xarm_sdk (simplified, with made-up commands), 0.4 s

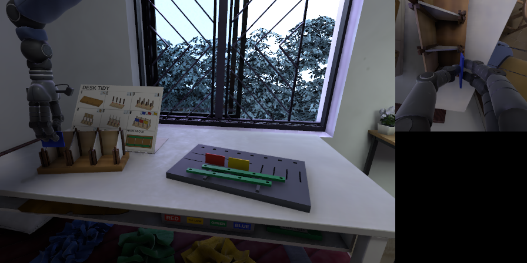R 589 59 138, -6 -3 -100, -90 -43 6, 0, tips 0 -11 177, 15 12 178, -15 11 178. Base. Camera 147 -626 367, 89 34 -31, 36 -93 1
arm.set_servo_cartesian([588.5, 59.3, 137.6, 176.3, -0.1, -64.2])
arm.set_gripper_position(0)
arm.move_thumb(0.0, -11.2, 176.9)
arm.move_index(15.2, 11.6, 178.2)
arm.move_middle(-15.2, 11.1, 178.3)
base.move(0.0, 0.0, 0.0)

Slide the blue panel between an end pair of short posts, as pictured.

arm.set_servo_cartesian([588.9, 58.4, 125.9, 175.6, -0.4, -64.2])
arm.move_thumb(0.0, -6.1, 175.0)
arm.move_index(15.2, 7.4, 176.7)
arm.move_middle(-15.2, 6.6, 176.4)
